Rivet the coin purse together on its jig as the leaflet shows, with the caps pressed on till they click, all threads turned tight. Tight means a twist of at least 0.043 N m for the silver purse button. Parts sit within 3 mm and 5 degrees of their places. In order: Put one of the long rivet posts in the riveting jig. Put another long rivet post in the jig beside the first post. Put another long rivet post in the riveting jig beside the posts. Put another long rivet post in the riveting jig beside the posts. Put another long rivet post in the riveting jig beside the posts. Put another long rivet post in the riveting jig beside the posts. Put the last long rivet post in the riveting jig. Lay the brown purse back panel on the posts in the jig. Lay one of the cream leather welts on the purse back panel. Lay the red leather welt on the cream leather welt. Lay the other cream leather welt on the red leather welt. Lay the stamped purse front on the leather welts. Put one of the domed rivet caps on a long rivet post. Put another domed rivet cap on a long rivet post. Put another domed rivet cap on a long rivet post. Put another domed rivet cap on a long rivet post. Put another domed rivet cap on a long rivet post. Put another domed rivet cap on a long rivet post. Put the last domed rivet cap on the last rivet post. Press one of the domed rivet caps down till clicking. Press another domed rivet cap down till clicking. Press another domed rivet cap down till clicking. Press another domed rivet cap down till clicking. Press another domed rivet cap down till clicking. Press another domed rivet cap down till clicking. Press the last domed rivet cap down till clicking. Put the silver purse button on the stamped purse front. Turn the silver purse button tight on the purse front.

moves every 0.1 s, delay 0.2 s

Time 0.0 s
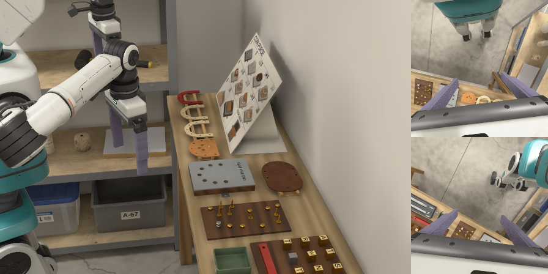C531 R454673511500600500448500585128e414620449 L428662606500600500448500585128e374606657

hold
B500500497
B500500489
B500500477
R500500499 B500500466
L500500499 B500500456
L500500499 B500500447
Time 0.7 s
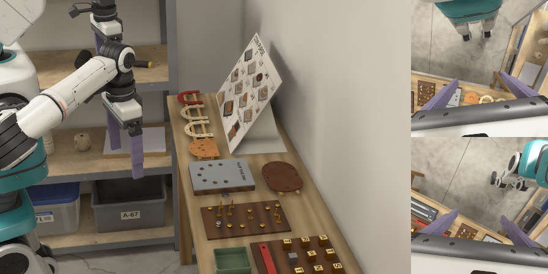C531 R451673504500600500453500588128e407620445 L431662601500600500453500589128e380606656

R499500499 B500500439
L500500499 B500500432
B500500427
B500500423
B500500422
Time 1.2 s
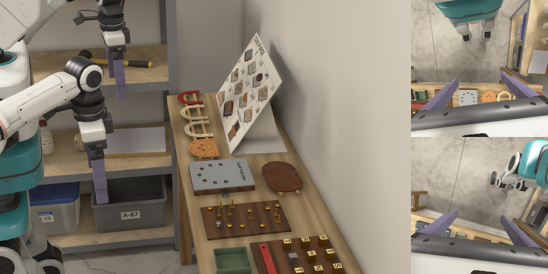C531 R435673481500600500476500597128e378620434 L438662580500600500476500597128e402606645

B500500422
B500500424
B500500427
B500500432
B500500438
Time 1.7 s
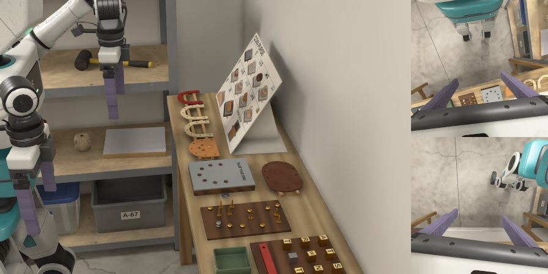C531 R408673460500600500505500600128e341620430 L440662553500600500505500600128e424606626

B500500446
B500500455
B500500465
R501500500 B500500476
L501500501 B500500488
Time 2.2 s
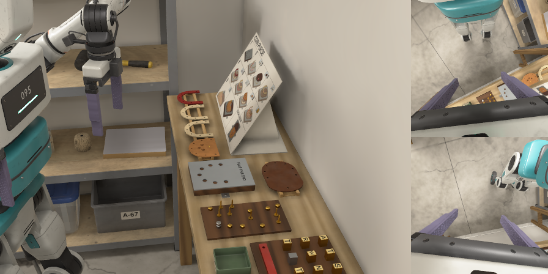C531 R388673450500600500524500597128e316620434 L437662535500600500524500597128e435606610

R501500501 B503500497
R501500501 B512500502
B525500503
B538500504
B549500505
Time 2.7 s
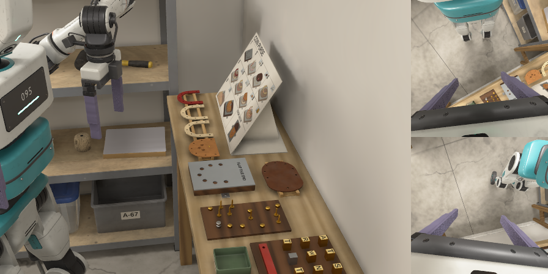C531 R391673448501600500525500597128e319620433 L441662533501600500525500597128e441606607

B557500506
B561501506
B562501506
B561500507
B557500506
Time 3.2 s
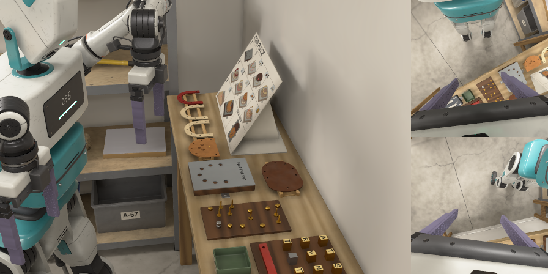C531 R424673441500600500523500597128e351620425 L472662527500600500523500597128e470606602

B550500505
B541500504
B529500504
B516500502
B505500504
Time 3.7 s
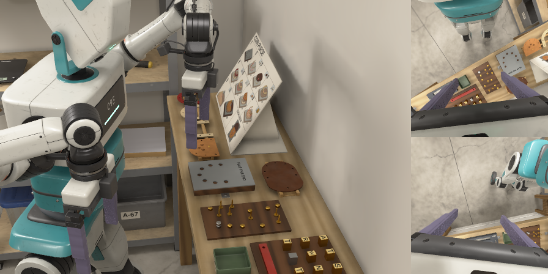C531 R451673436500600500521500598128e379620418 L498662523500600500521500598128e493606597

B500500513
B501500529
L501500501 B504501545
R503500501 L502501502 B506501557
B506500565
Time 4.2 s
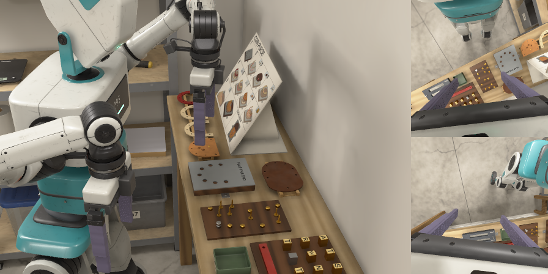C531 R461673440500600500513500599128e391620416 L500662530500600500513500599128e491606604

B506500568
B506500568
B506500562
B505500553
B504500541
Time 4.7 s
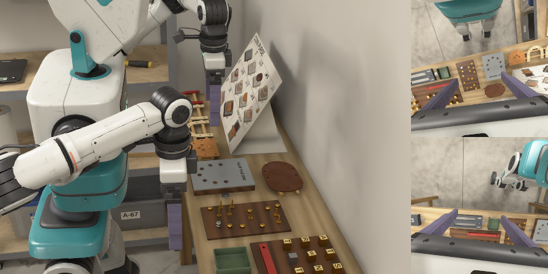C531 R489673456500600500489500599128e427619416 L505662554500600500489500599128e477606623

B502500526
R499500499 L500499499
hold
L500500498
hold
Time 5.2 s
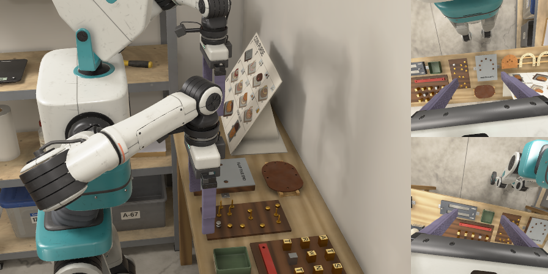C531 R497673463500600500480500598128e438620418 L504662561500600500480500598128e471606628

hold
hold
hold
L498504506500502500496
L497509514500505500485
L494515526500509500500
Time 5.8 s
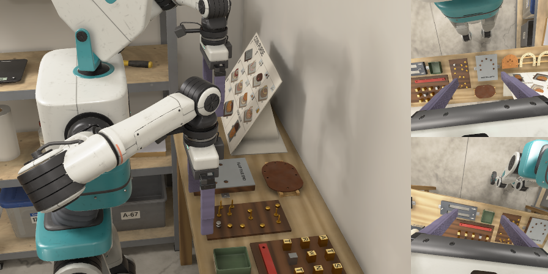C531 R496673463500600500480500598128e438620418 L504662561500600500481500598128e471606629

L491521536500512500472
L489526543500514500500
L489527546500516500475e483520543
L488528547500517501500e479521542
L488528547501516501487
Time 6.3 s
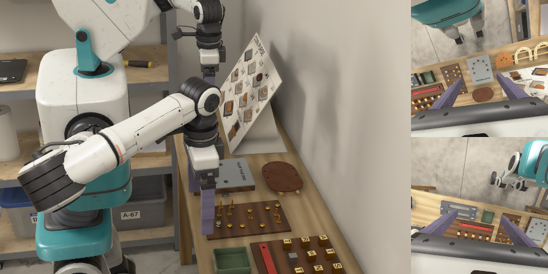C531 R497673463500600500480500598128e438620418 L501673579501600500502500600090e466615649

L488528547501516500500
L488528548501516500487
L488528548500516500500
L488528547500516500487e465523527
L488528547501516500500
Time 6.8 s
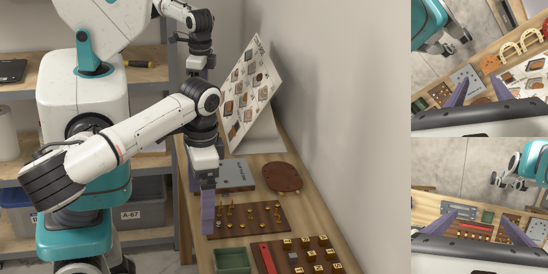C531 R497673463500600500480500598128e438620418 L495688605500600500532500595060e451630670

L489528546501516500490
L490526542501515501500
L491522536501513501497
L494515525501509500500
L496509515501505500500
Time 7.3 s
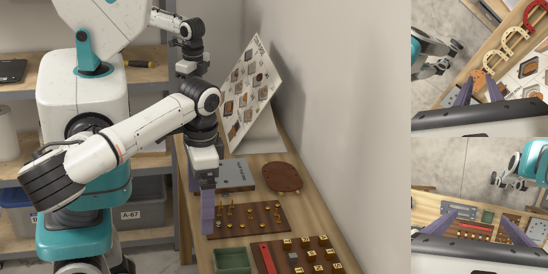C531 R496673463500600500480500598128e438620418 L489703630500600499558501582034e432642681

L498505507
hold
L500500500500500500500
L500499499
hold
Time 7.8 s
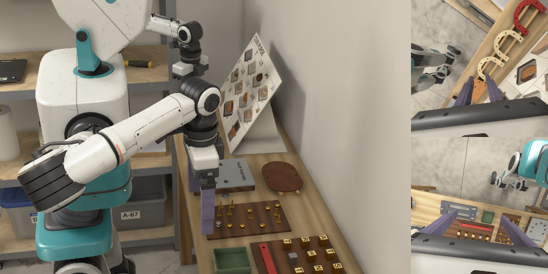C531 R496673463500600500480500598128e438620418 L488707635500600500563500577034e429644682

R501501500
R502503500502502500500
R504506501504504500500e502512495
R506508503506506500500e504518492
R509512504508507501500e507521492
R511515506510508501500e509526492
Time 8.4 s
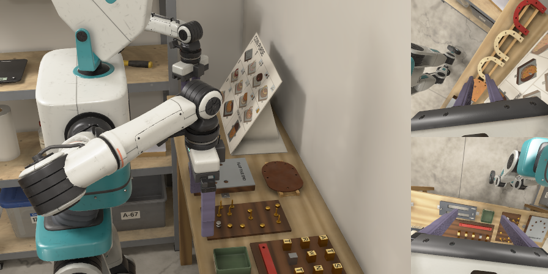C531 R498675463500600504484496599128e439624416 L488707635500600500563500577034e429644682

R513518510511508502500e514532492
R515520515511508502500e518536493
R516523520511509504500e523537496
R517524527510508505500e529535500
R518524533509506505500e534533504
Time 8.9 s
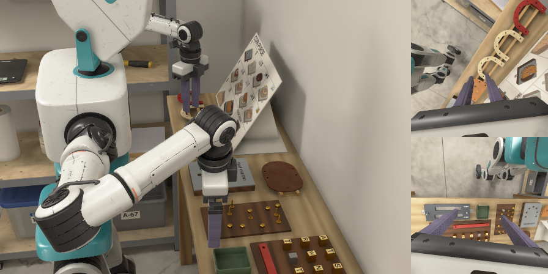C531 R505684469499597524500476597128e447642412 L488707635500600500563500577034e429644682

R518523539508505506500e538534508
R517522544506503506500e543531514
R516521547503502506500e545520519
R514519549500501505500e546512524
R511517550497500504500e545506527
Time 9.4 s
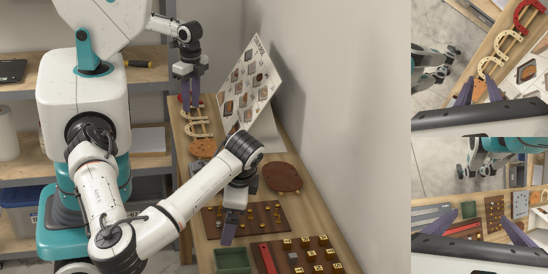C531 R515697489491592538512463592128e469658417 L488707635500600500563500577034e429644682

R508516548495499503500e543501530
R507514544493498501500e540494532
R506513539491498498500e536490534
R505511534490499496500e532484535
R505510528489500495500e527482533
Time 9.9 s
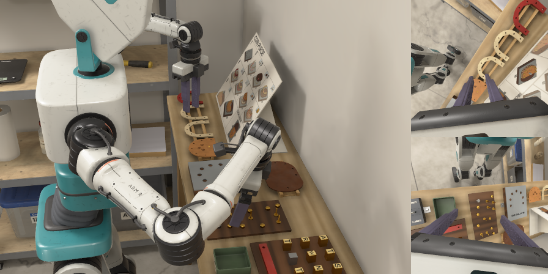C531 R521706514485594529513473595128e493658435 L488707635500600500563500577034e429644682

R507509521489500495500e522481531 Le500501500
R508507516490500494500e517479529
R507505512491500493500e512481523
R507503508493500494500e509484521
R506502505494501495500e506488515
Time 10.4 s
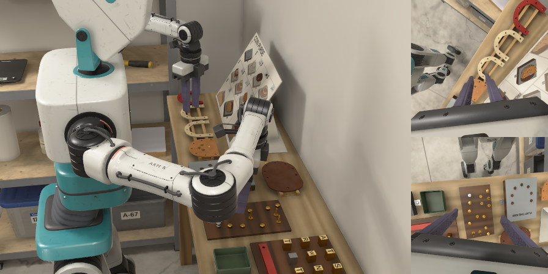C531 R524711527493599509511492599128e505647451 L488707635500600500563500577034e429644682

R505502503496501496500e504491512
R503501502498500498500e502495506
Re500496501
hold
hold
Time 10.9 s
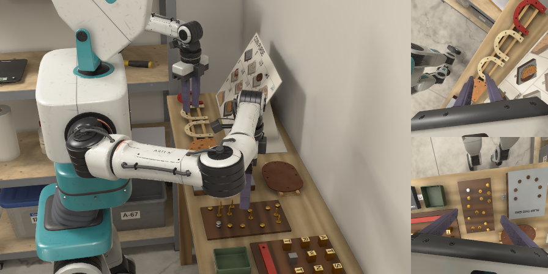C531 R527712529500600500512500599128e507642457 L488707635500600500563500577034e429644682

hold
R496502502500500500484
R490505505500500500460
R482510510500500500460
R475514515500500499460
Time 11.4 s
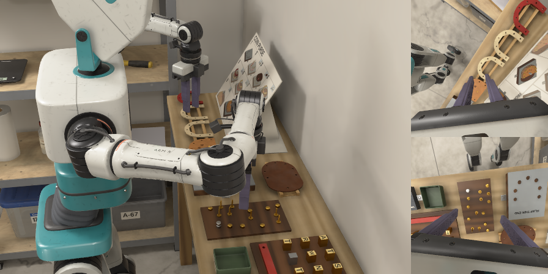C531 R525713530500600500511500599128e507643457 L488707635500600500563500577034e429644682

R473517516500500499460
R475518514500500500460
R484518509500500501460
R493517504500500501460
R499510501500500500500
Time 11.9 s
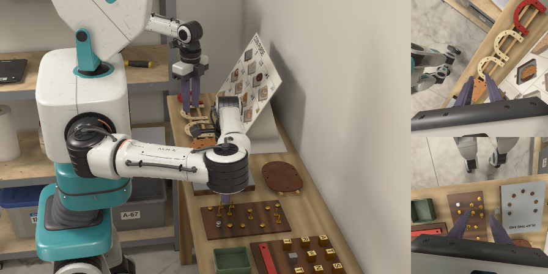C531 R513722537500600500511500599037e510646463 L488707635500600500563500577034e429644682

R500504500
R500501500
hold
hold
R500505500
R499511500
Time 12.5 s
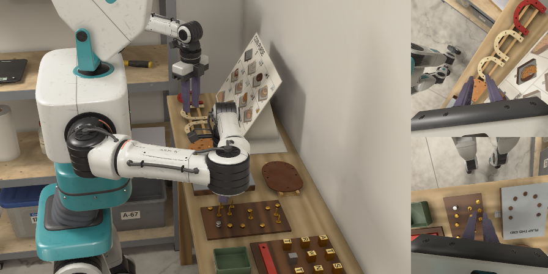C531 R512725538500600500511500599017e510648463 L488707635500600500563500577034e429644682

R500513500
R500511500
R500506500
hold
hold
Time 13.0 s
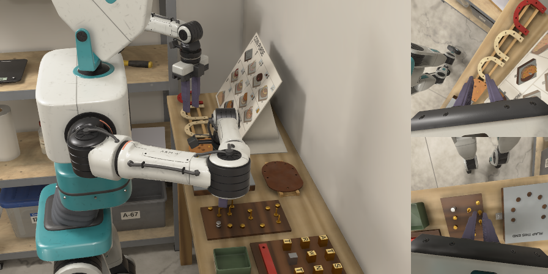C531 R512730538500600500511500599017e511650464 L488707635500600500563500577034e429644682

R500500500500500500483
hold
hold
hold
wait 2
R500496500
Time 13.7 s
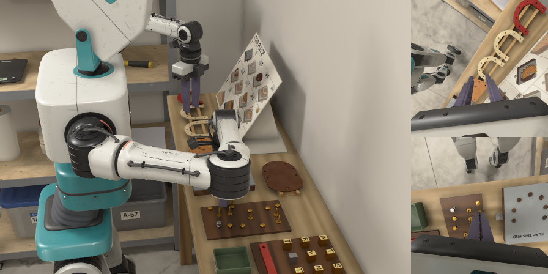C531 R512730538500600500511500599003e511650464 L488707635500600500563500577034e429644682

R500489500
R500481503
R500474510
R500476522
R500486538
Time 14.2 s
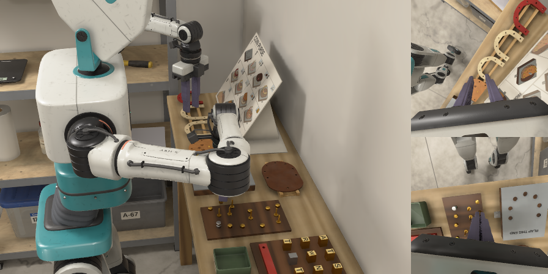C531 R512722539500600500511500599003e511647465 L488707635500600500563500577034e429644682

R500495549
R500499555e504497554
R500500556 Le499498500
R500500556
R500502552
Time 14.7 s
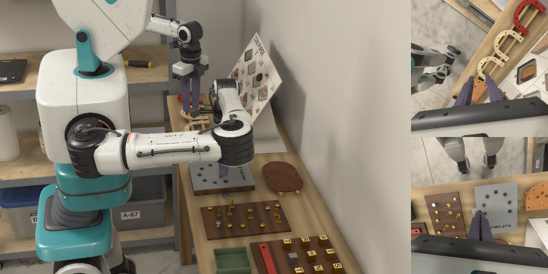C531 R513719565500600499512501599003e514645491 L488707635500600500563500577034e429644682

R501505545
R501509532
R501515517
R501515506
R500509501
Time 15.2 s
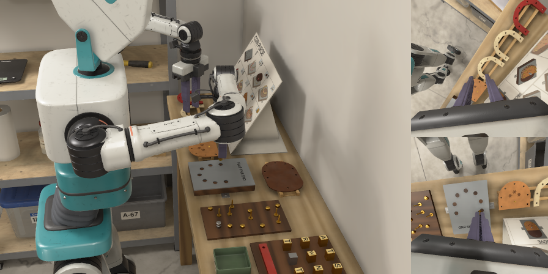C531 R513722585500600499511501599003e511648511 L488707635500600500563500577034e429644681

hold
hold
R501500500
hold
hold
hold
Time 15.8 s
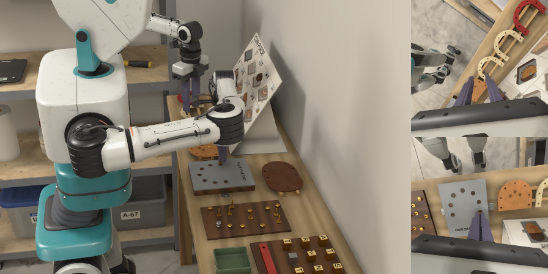C531 R514725586500600500511500599003e511649511 L488707635500600500563500577034e429644682

R500501500
R500503501
R500504501
R500504500
R500504500
R500504500
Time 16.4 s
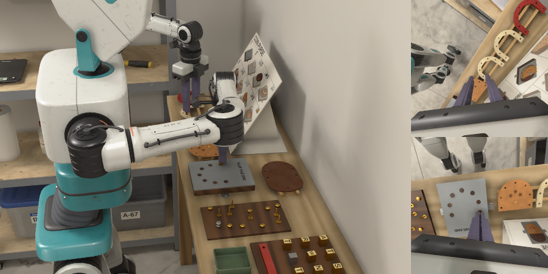C531 R514726586500600500511500599003e511650512 L488707635500600500563500577034e429644682

hold
hold
R500501500500500500514
hold
hold
R500501500
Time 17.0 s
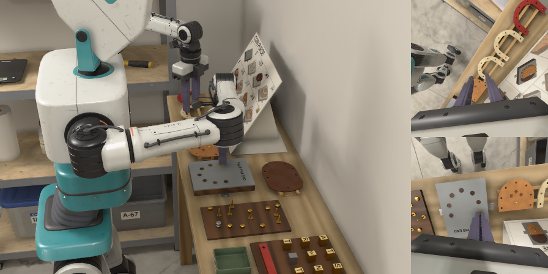C531 R514727586500600500511500599017e511650512 L488707635500600500563500577034e429644682

R500497500
R500490500
R501484496
R502483490
R504487478
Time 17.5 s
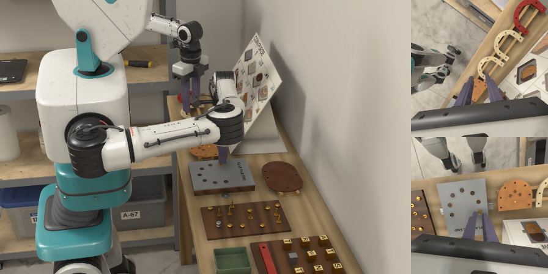C531 R514723585500600500511500599017e511648511 L488707635500600500563500577034e429644682

R506494463
R508499453
R509501448
R509500446
R509500445
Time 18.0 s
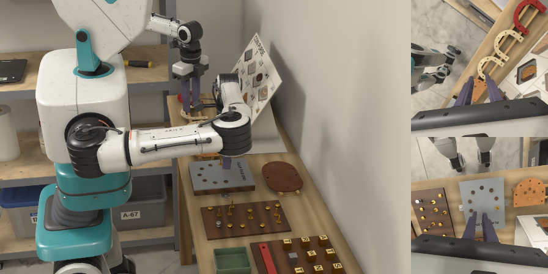C531 R517720565501600500511499599017e514646490 L488707635500600500563500577034e429644682

R508501449
R507502456
R505506468
R503513483
R501514494
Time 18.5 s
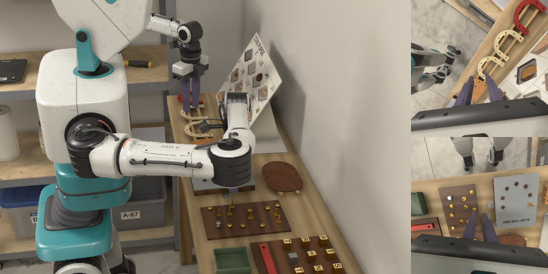C531 R520721540501600501511499599017e511647466 L488707635500600500563500577034e429644682

R500508499
R500502500
L500500500
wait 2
R500506500
R500511500
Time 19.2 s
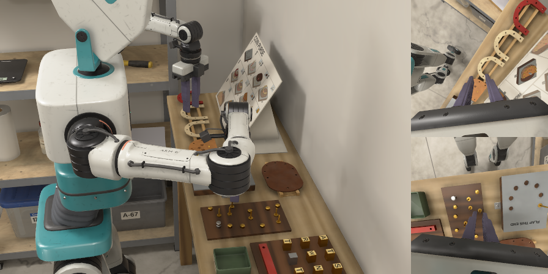C531 R520725539500600500511500599017e511649465 L488707635500600500563500577034e429644682

R501513500
R501511500
R500506500
hold
hold
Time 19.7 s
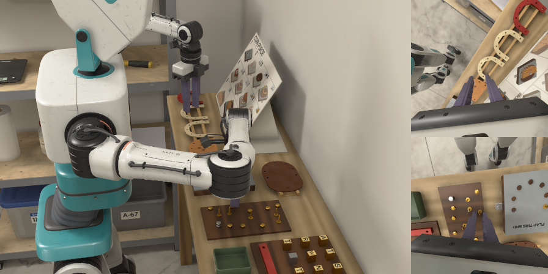C531 R521730539500600500511500599017e511651465 L488707635500600500563500577034e429644682

R500500500500500500483
hold
hold
hold
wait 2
R500499500
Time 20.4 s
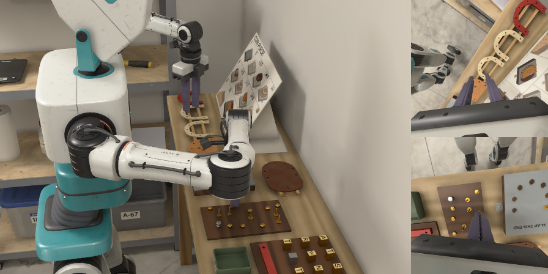C531 R521730539500600500511500599003e511651465 L488707635500600500563500577034e429644682

R500493500e500493500
R500485501
R498477506
R495474514
R490480529500500501500
R485491542
